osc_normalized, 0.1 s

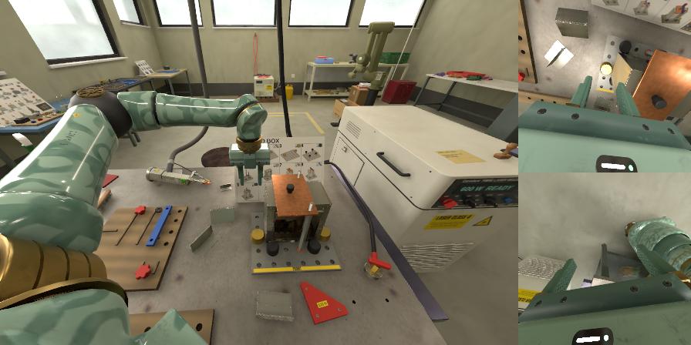R 267 -480 252, -1 0 -100, -91 42 1, 110. L 487 300 262, 0 0 -100, 59 -81 0, 44. Base. Head 33 37. Camera 149 48 611, 67 44 -60, 55 -84 0

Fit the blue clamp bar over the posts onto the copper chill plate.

[0.000, 0.000, 0.000, 0.000, 0.000, 0.000, -1.00, -0.069, 0.125, -0.075, 0.000, 0.000, 0.000, 0.19, 0.000, 0.000, 0.000, 0.000, 0.000]
